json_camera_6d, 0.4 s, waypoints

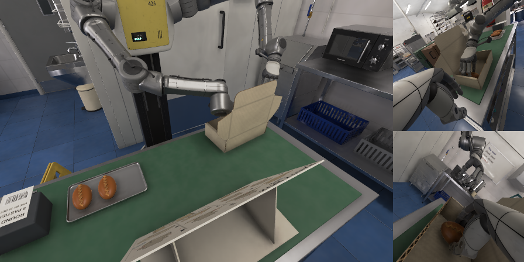R 236 -34 872, 33 67 67, 78 -59 20, 45, tips 14 20 134, 25 80 135, 7 82 135, -11 76 131. L 343 -211 939, -17 81 56, 13 -55 83, 29, tips 15 -28 134, 25 -73 136, 6 -73 136, -11 -74 131. Base. Camera 1420, -2 -78 -62
{"right": {"position": [0.236, -0.034, 0.872], "rotation": [-0.529, -0.454, 0.717, 0.782, -0.589, 0.204], "gripper": 0.045, "thumb": [0.014, 0.020, 0.134], "index": [0.025, 0.080, 0.135], "middle": [0.007, 0.082, 0.135], "ring": [-0.011, 0.076, 0.131]}, "left": {"position": [0.343, -0.211, 0.939], "rotation": [-0.977, -0.215, 0.015, 0.133, -0.548, 0.826], "gripper": 0.029, "thumb": [0.015, -0.028, 0.134], "index": [0.025, -0.073, 0.136], "middle": [0.006, -0.073, 0.136], "ring": [-0.011, -0.074, 0.131]}, "base": [0.000, 0.000, 0.000]}

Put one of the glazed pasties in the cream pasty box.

{"right": {"position": [0.236, -0.034, 0.871], "rotation": [-0.529, -0.453, 0.717, 0.781, -0.590, 0.204], "gripper": 0.044, "thumb": [0.014, 0.019, 0.134], "index": [0.025, 0.081, 0.135], "middle": [0.007, 0.083, 0.135], "ring": [-0.011, 0.077, 0.131]}, "left": {"position": [0.343, -0.211, 0.939], "rotation": [-0.977, -0.214, 0.016, 0.133, -0.549, 0.825], "gripper": 0.029, "thumb": [0.015, -0.028, 0.134], "index": [0.025, -0.073, 0.136], "middle": [0.006, -0.073, 0.135], "ring": [-0.011, -0.074, 0.131]}, "base": [0.000, 0.000, 0.000]}
